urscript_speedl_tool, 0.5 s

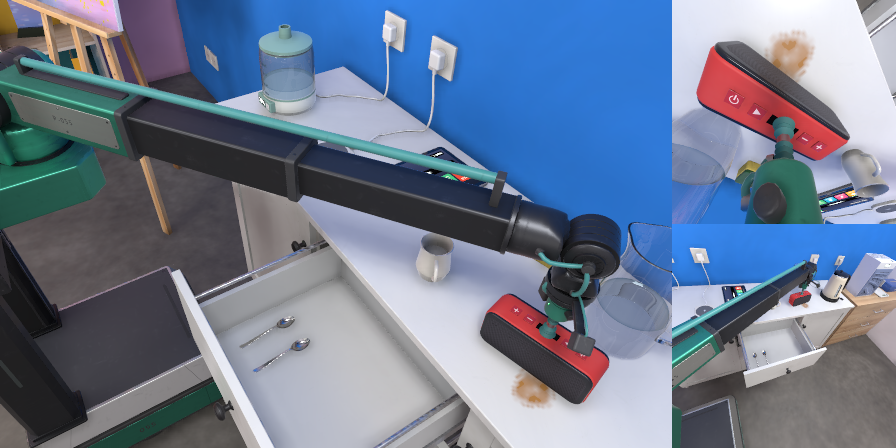R 328 657 449, 0 100 0, -100 0 -8, 40. Camera 1535, 0 69 73, 100 0 0

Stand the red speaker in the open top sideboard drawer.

speedl(in_tool([0.000, 0.000, 0.002, 0.00, 0.00, 0.00]), a=5)
rq_move(255)
